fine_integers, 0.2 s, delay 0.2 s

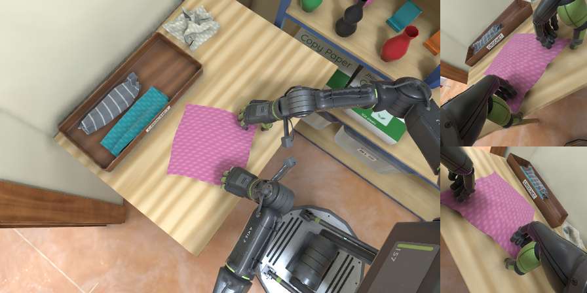R 539 -179 17, -6 -3 -100, 89 45 -6, 39, tips 15 20 124, 21 74 125, 4 74 125, -13 74 121, -27 76 109. L 470 -9 17, -7 1 -100, -100 -4 7, 39, tips 15 -20 125, 21 -74 125, 4 -74 125, -13 -74 122, -28 -76 110. Base. Camera 454 135 933, 14 -21 -97, -80 -60 1
53932,-17941,1688,-16258,-26476,787,3887,1485,1978,12411,2093,7354,12544,373,7375,12517,-1299,7446,12146,-2748,7598,10939,47000,-927,1723,22288,-21511,-862,3892,1520,-1981,12458,2080,-7356,12541,380,-7392,12532,-1269,-7420,12167,-2770,-7628,10953,0,0,0

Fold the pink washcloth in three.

51653,-16193,1672,-17089,-25917,764,3887,1459,1990,12412,2095,7366,12547,376,7352,12523,-1295,7413,12143,-2755,7557,10937,46412,1353,1605,21599,-22240,-852,3956,1514,-1964,12459,2162,-7361,12543,382,-7330,12534,-1266,-7430,12165,-2763,-7609,10951,-2,2,-1
